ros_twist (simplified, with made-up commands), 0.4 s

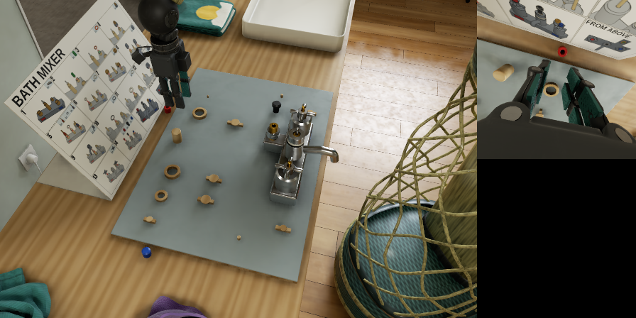R 762 -348 68, -6 4 -100, -54 -84 0, 32. Camera 845 462 797, -18 -60 -78, -96 29 0

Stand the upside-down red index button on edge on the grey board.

twist: {linear: {x: 0.030, y: -0.022, z: -0.021}, angular: {x: 0.01, y: 0.02, z: 0.06}}
gripper: {position: 0.032}
